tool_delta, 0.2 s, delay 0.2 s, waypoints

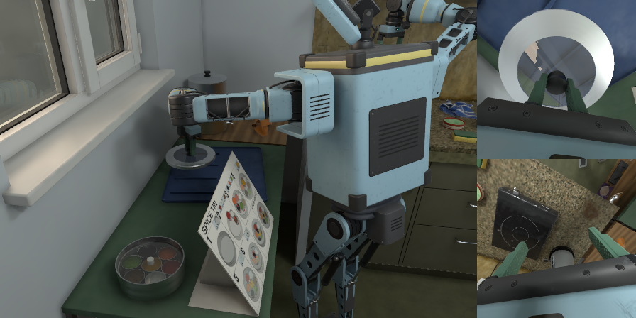R 672 377 1699, 0 100 0, -87 0 -49, 110. L -194 698 1358, 0 100 0, 58 0 -82, 33. Base. Camera 832, 0 48 88, 100 0 0

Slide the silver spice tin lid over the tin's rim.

R501500500500500500500 L433575500500500500467 B501500500
